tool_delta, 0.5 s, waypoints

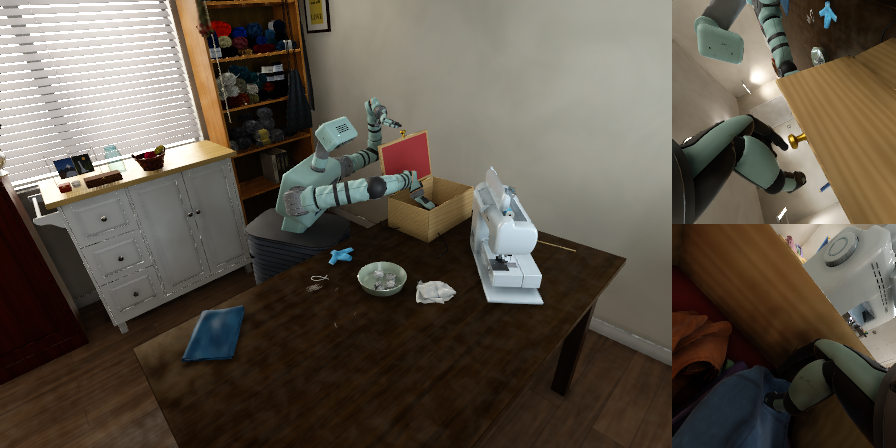R 348 791 1461, 2 100 -3, 65 -4 -76, 27, tips 13 20 104, 18 59 105, 3 59 105. L 255 433 1745, 82 37 -44, 43 11 90, 22, tips 13 -15 104, 13 -63 105, 5 -37 62. Base. Camera 845, -4 47 88, 100 8 0

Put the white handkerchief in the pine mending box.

R468457365548499495501t500499500i500500500m500500500 L500500500500500500499t500500500i500500500m500500500 B500500500
